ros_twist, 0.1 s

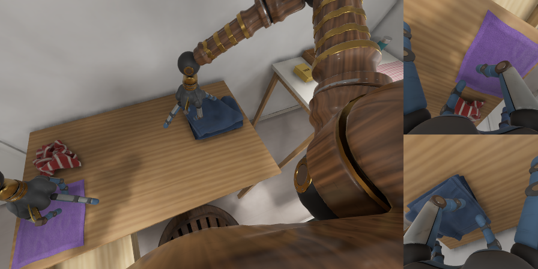R 607 -163 917, 0 2 -100, 96 28 0, 42, tips 0 -30 179, 146 0 157, 0 31 178, -144 0 159. L 398 450 888, 0 -1 -100, -93 36 0, 41, tips 0 30 179, 146 0 157, 0 -30 179, -146 0 157. Base. Head -21 59. Camera 98 -22 1596, 48 -18 -86, -35 -94 0

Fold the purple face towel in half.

right_twist: {linear: {x: -0.102, y: 0.198, z: 0.010}, angular: {x: 0.03, y: -0.02, z: -0.08}}
right_gripper: {position: 0.042}
right_thumb: {thumb_x: 0.000, thumb_y: 0.000, thumb_z: 0.000}
right_index: {index_x: 0.000, index_y: 0.000, index_z: 0.000}
right_middle: {middle_x: 0.000, middle_y: 0.000, middle_z: 0.000}
right_ring: {ring_x: 0.000, ring_y: 0.000, ring_z: 0.000}
left_twist: {linear: {x: -0.014, y: 0.133, z: -0.014}, angular: {x: 0.05, y: 0.04, z: 0.39}}
left_gripper: {position: 0.042}
left_thumb: {thumb_x: 0.000, thumb_y: 0.000, thumb_z: 0.000}
left_index: {index_x: 0.000, index_y: 0.000, index_z: 0.000}
left_middle: {middle_x: 0.000, middle_y: 0.000, middle_z: 0.000}
left_ring: {ring_x: 0.000, ring_y: 0.000, ring_z: 0.000}
cmd_vel: {linear: {x: 0.000, y: 0.000}, angular: {z: 0.00}}
head: {pan: 0.00, tilt: 0.00}
